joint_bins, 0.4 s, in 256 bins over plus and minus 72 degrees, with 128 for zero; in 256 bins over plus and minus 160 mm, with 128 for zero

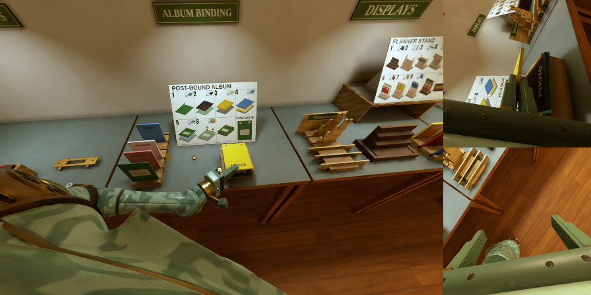R joints 53 120 -22 132 -99 93 11, 305 -433 421, 42 -10 -90, -21 -98 1, 110. L joints 10 44 -60 114 92 45 9, 420 125 102, 92 -39 -4, -5 -3 -100, 6. Torso joints 416. Base. Head 26 49. Camera 112 34 590, 59 28 -75, 43 -90 0

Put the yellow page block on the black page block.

128 128 128 128 128 128 128 255 129 127 128 128 130 128 127 0 128 128 128 128 128 128
